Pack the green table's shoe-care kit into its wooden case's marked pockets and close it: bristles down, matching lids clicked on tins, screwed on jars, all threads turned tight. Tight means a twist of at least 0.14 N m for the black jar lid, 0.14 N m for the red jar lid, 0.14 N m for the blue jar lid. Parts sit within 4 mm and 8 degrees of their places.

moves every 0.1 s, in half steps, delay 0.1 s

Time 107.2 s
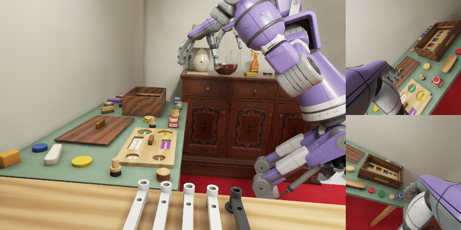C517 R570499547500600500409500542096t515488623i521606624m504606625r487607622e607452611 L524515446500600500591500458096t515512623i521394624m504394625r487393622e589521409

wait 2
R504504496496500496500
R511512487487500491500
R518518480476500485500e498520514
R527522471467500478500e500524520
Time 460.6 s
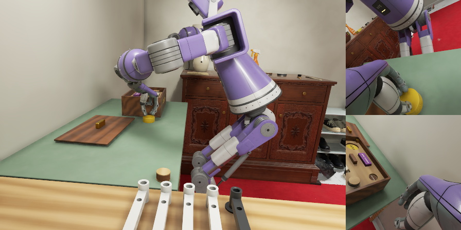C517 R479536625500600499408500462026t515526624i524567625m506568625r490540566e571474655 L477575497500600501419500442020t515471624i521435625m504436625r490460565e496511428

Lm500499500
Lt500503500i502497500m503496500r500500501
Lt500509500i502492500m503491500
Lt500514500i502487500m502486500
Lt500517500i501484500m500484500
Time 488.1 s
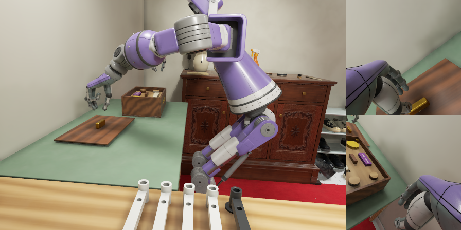C517 R479536625500600499408500462026t515526624i524567625m506568625r490540566e571474655 L433564464496600500599504487022t515472624i524435625m506434626r490460566e515497414

L500546500
L500544500
L500542500
L500538500
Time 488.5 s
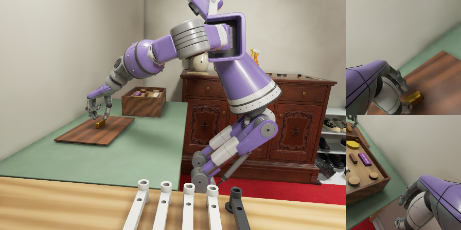C517 R479536625500600499408500462026t515526624i524567625m506568625r490540566e571474655 L433572464496600500599504487022t515472624i524435625m506434626r490460566e513499415

L500524500
L500510500
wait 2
Lt500495500i500504500m500506499
L500500500500498500500
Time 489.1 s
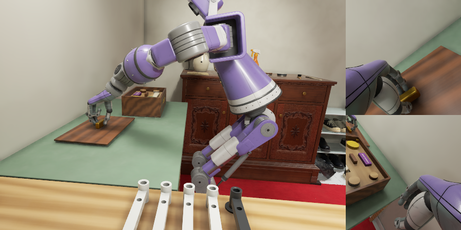C517 R479536625500600499408500462026t515526624i524567625m506568625r490540566e571474655 L433577464496600500599505487022t515472624i524435625m506434626r490460566e512501415

Li500504500m500506500
L500500500500502500500t500496500i500504500m500500501
Lt500501500i500504500m500499500
Lt500499500i499500500m500502499
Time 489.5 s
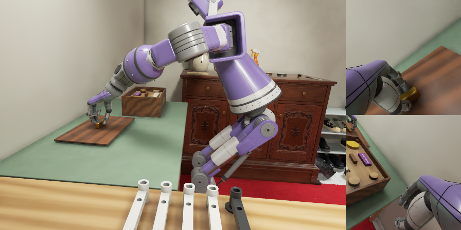C517 R479536625500600499408500462026t515526624i524567625m506568625r490540566e571474655 L432577464495600500599505487014t515468625i524439625m506439626r490460566e512501415

Lt501491497i499504498m500507497r500500499
Lt502482494i498508497m499510496r500500497
Lt502477491i498511496m499512495
Lt502478492r500500497
Lr500500497
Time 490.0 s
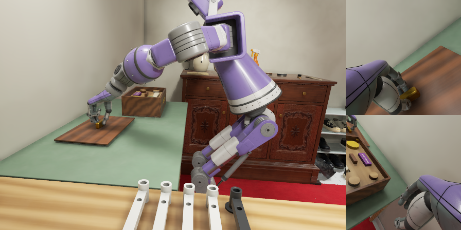C517 R479536625500600499408500462026t515526624i524567625m506568625r490540566e571474655 L433577464496600500599505487011t515466624i523440625m506441625r490460563e512501415

L500498500
L500496500r500500497
L500490500
L500466500r500499497
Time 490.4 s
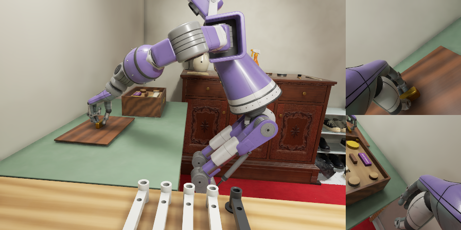C517 R479536625500600499408500462026t515526624i524567625m506568625r490540566e571474655 L433577464496600500599504487010t515466624i523441625m506441625r490460560e512501415

L500438500e511478493
L498410502e515468491
L500392504r500499499
L505386516
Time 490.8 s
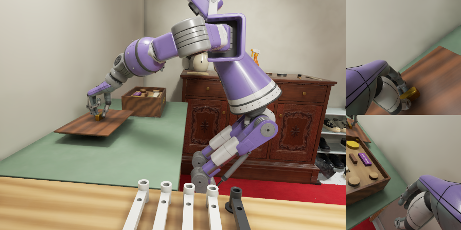C517 R479536625500600499408500462026t515526624i524567625m506568625r490540566e571474655 L433566464495600500599505487010t515466624i523440625m506441625r490459557e514497414

L513396531
L523418558500498500500t501479492r500499499
L531440584
L536470599500498500500e450482524
